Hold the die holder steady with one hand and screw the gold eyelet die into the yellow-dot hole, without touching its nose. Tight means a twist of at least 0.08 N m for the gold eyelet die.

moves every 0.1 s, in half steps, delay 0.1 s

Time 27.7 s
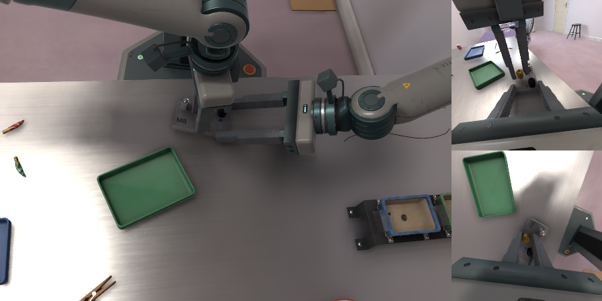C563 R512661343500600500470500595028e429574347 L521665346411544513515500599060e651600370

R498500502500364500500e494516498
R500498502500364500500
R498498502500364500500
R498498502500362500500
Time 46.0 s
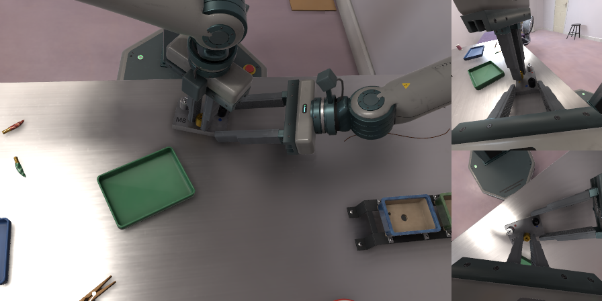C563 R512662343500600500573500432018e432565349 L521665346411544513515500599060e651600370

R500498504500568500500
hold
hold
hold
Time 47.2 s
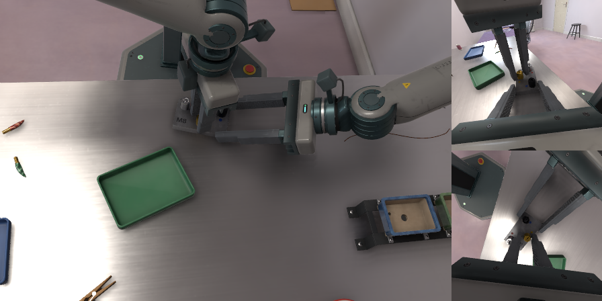C563 R512662343500600500539500408027e433563349 L521665346411544513515500599060e651600370

R498498502500370500500e492526494
R498498502500364500500
R498500502500364500500
R498498502500362500500e492524496
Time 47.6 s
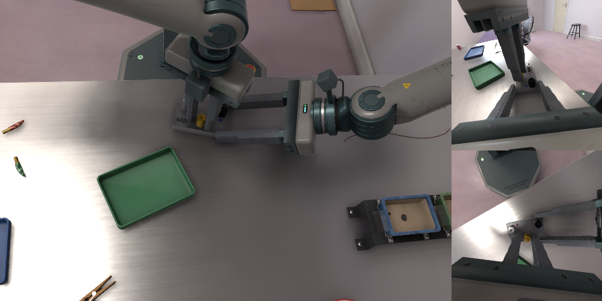C563 R512662343500600500592500461027e432566348 L521665346411544513515500599060e651600370

R500498502500362500500
R500498502502362500500
R498498502502364500500e494522496
R498498500500364500500
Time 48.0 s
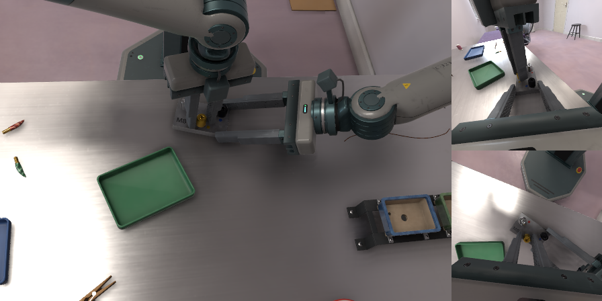C563 R512662343500600500594500533027e431571348 L521665346411544513515500599060e651601370

R498500502500364500500
R500500502500364500500e496520496
R498498502500364500500
R498498502500364500500
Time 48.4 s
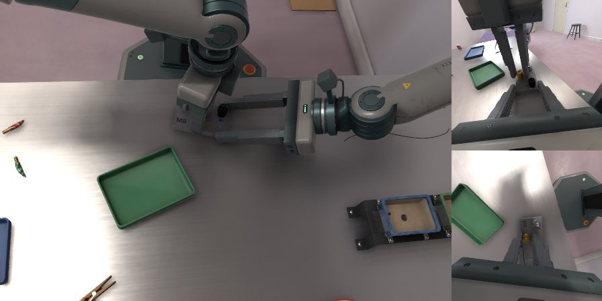C563 R512662343499600500530500595027e430574347 L521665346411544513515500599060e651600370

R498498502502362500500
R498500502502362500500e496516498
R498498500500364500500
R500498502500364498500
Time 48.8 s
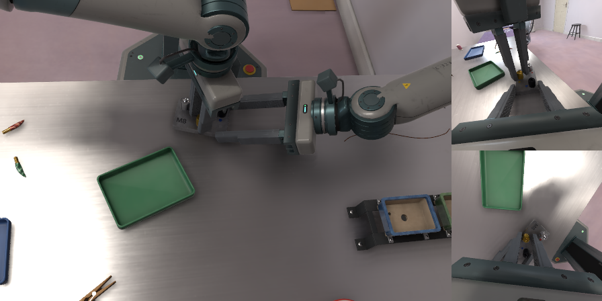C563 R512662343499600500458500591027e429577346 L521665346411544513515500599060e651600370

R500498502500364500500
R498500502500362500500e498514498
R498498502500362500500
R498498502500364500500
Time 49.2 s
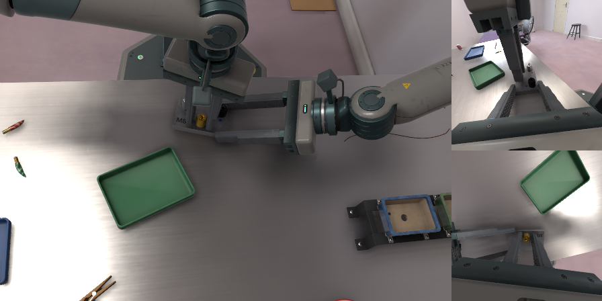C563 R512662343500600500402500520027e428579346 L521665346411544513515500599060e651600370

R498498504500364500500
R498500502500364500500e502514498
R498498502500362500500
R498498500500388500500
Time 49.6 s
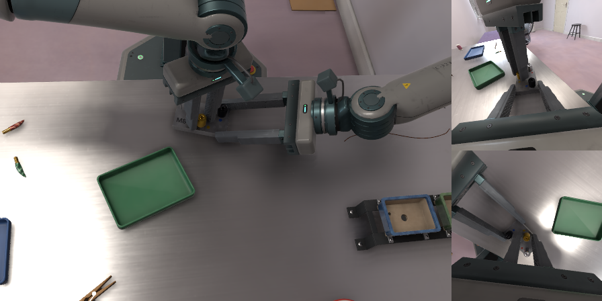C563 R512662343500600500414500450027e428582346 L521665346411544513515500599060e651600370

R500498502500432500500
hold
hold
R498498502500500500473
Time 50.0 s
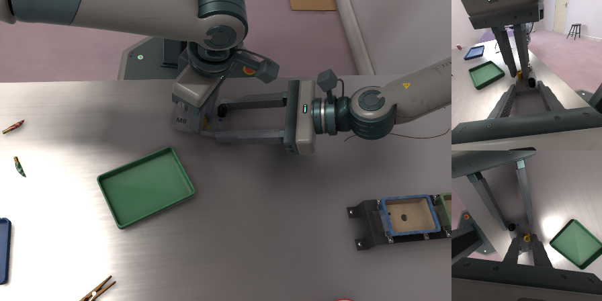C563 R512662343500600500449500414027e428583346 L521665346411544513515500599060e651600370

hold
hold
hold
R498498502498526500500
R498498502498570500500
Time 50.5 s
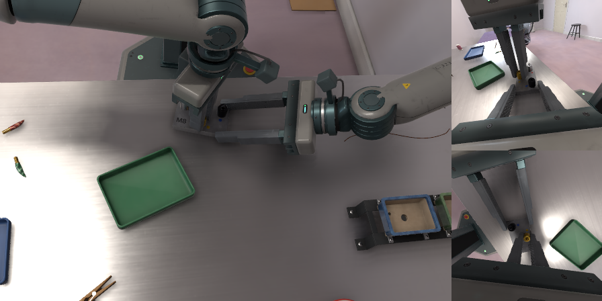C563 R512662343500600500449500414018e428583346 L521665346411544513515500599060e651600370

R498498502500610500500e506492500
R498498502500630500500
R498498502500634500500
R498498502500636500500e504484502
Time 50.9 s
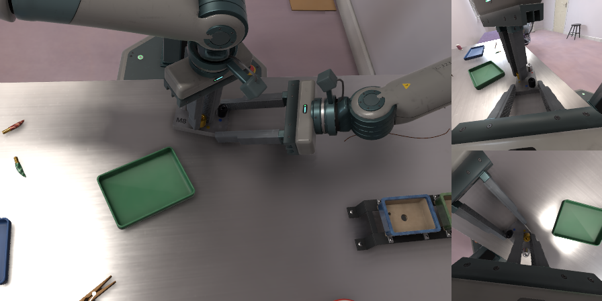C563 R512662343500600500417500444018e428582346 L521665346411544513515500599060e651600370

R496498502500636502500
R496498502500638502500
R496498502500638500500
R496498502500638500500
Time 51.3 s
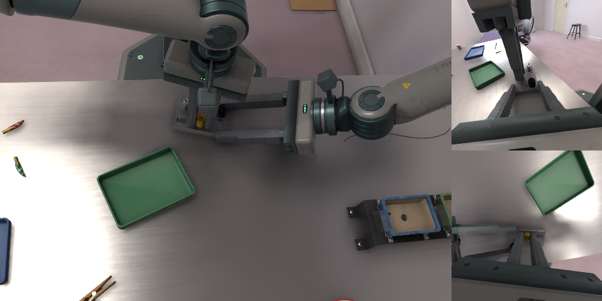C563 R512662343500600500406500533018e429579346 L521665346411544513515500599060e651600370

R496498502500636502500e506488500
R496498502500636502500
R496498502500636502500
R496498504500638500500e504484502
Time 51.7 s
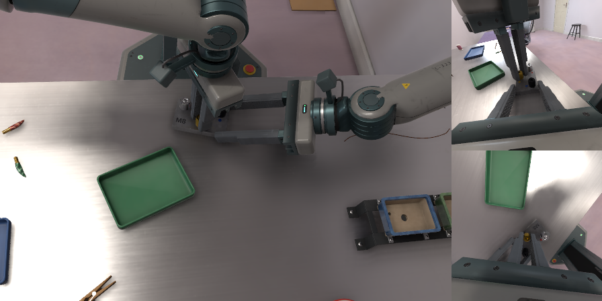C563 R512662343500600500461500592018e429577347 L521665346411544513515500599060e651600370

R496498504500638500500
R496498504500638500500
R496498504500636502500e506484502
R496498504500636500500
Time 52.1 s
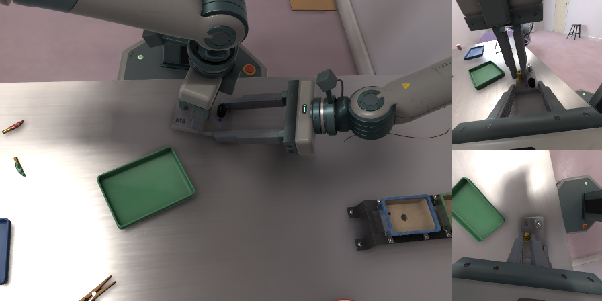C563 R512662343500600500542500591018e429574347 L521665346411543513515500599060e651600370

R496498504500636500500
R496498504500638500500e510482502
R496498506500636500500
R498498506500636500500
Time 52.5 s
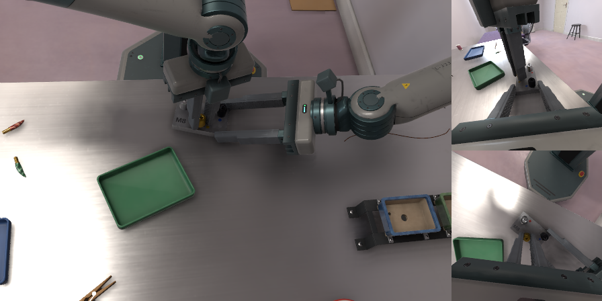C563 R512663343500600500595500530018e430571347 L521665346411543513515500599060e651601370

R498498506500636500500e510478504
R498498504500638500500
R498498504500638500500
R498498504500636500500
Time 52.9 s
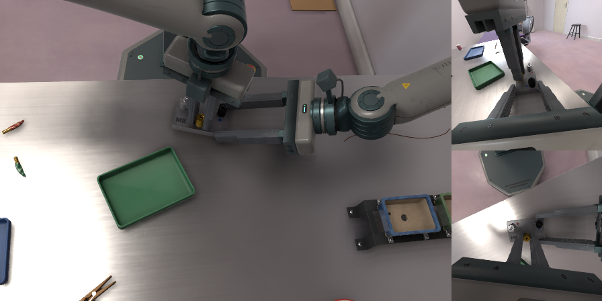C563 R512663343500600500586500449018e432567348 L521665346411543513515500599060e651601370

R498498504500612500500e510478504
R500498504500568500500
hold
hold
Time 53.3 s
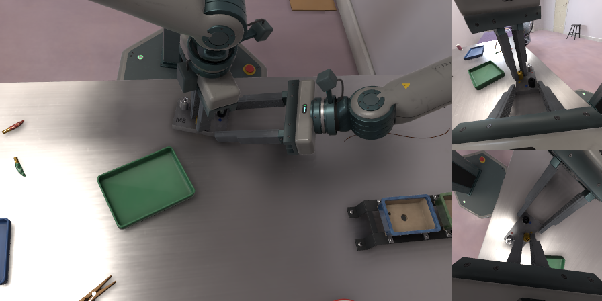C563 R512663343500600500538500407018e433563349 L521665346411544513515500599060e651601370

hold
hold
R498498504500498500510
R498498504500498500509
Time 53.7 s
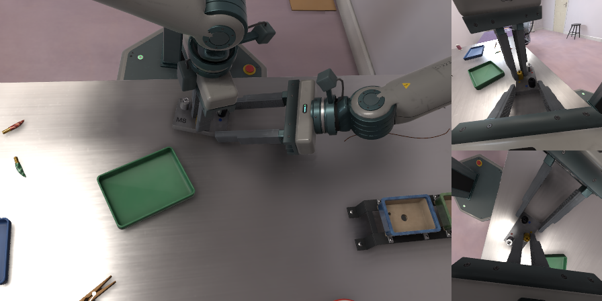C563 R512663343500600500531500405018e433563349 L521665346411544513515500599060e651600370

R498498502
hold
R498500500500476500500
R498500502500432500500
